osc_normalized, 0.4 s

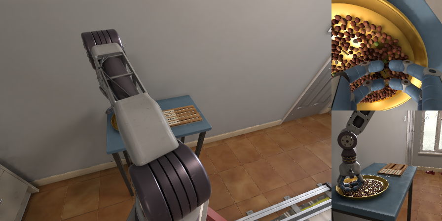R 708 -455 14, -4 -19 -98, 98 -20 0, 7, tips 18 -12 131, 18 11 131, -18 11 131, -18 -11 131. Head -69 42. Camera 173 112 707, 27 -70 -66, -93 -36 0

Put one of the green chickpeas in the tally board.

[0.001, -0.001, -0.053, 0.000, 0.000, 0.000, 0.89, 0.000, 0.000, 0.000, 0.000, 0.000, 0.000, 0.000, 0.000, 0.000, 0.000, 0.000, 0.000, 0.000, 0.000]
